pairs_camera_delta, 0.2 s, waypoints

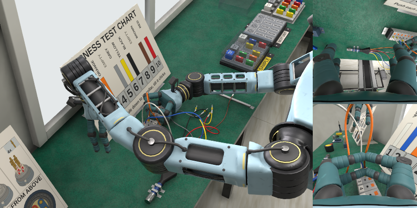R -31 34 1426, -75 46 -48, -67 -53 53, 0, tips 19 -5 108, 19 6 109, -19 5 109, -19 -5 108. L -129 75 1275, 32 70 64, 33 -71 62, 112, tips 19 66 131, 19 -66 131, -19 -66 131, -19 66 131. Base. Camera 1121, 1 -71 -70

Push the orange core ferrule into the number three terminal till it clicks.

R: position x=-1 y=+6 z=+5 rotation rx=+0.1 ry=-0.1 rz=+0.0 thumb thumb_x=+0 thumb_y=+15 thumb_z=-15 index index_x=+0 index_y=-22 index_z=-25 middle middle_x=+0 middle_y=-21 middle_z=-25 ring ring_x=+0 ring_y=+21 ring_z=-24 | L: position x=+0 y=+0 z=+0 | base forward=+0 left=+0 turn_left=+0.0
